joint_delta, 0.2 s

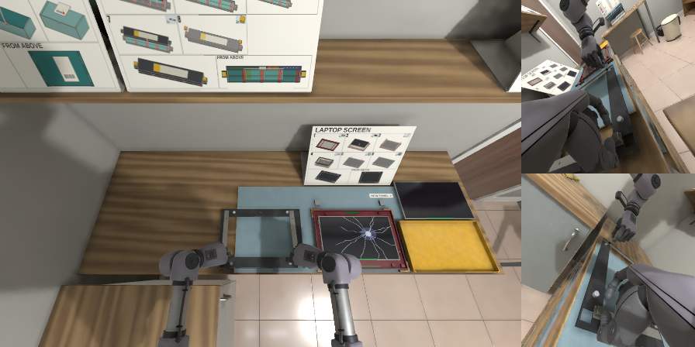R joints -23 -1 110 39 -75 -86, 264 -149 41, 11 5 -99, 22 97 7, 10, tips 16 29 108, 22 64 110, 5 43 74, -11 40 66, -27 38 59. L joints -22 -1 109 39 -77 -84, 264 152 41, 6 -5 -100, -23 97 -6, 9, tips 15 -29 108, 22 -64 109, 5 -43 74, -11 -40 66, -27 -38 59. Torso joints 675. Base. Head 0 64. Camera 222 0 917, 43 0 -90, 0 -100 0

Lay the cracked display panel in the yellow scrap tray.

R496499521497486511499t500500500i500500500m500501499r500500500l500500500 L496499521497486511501t500500500i500500500m500499499r500500499l500500500 B500500500
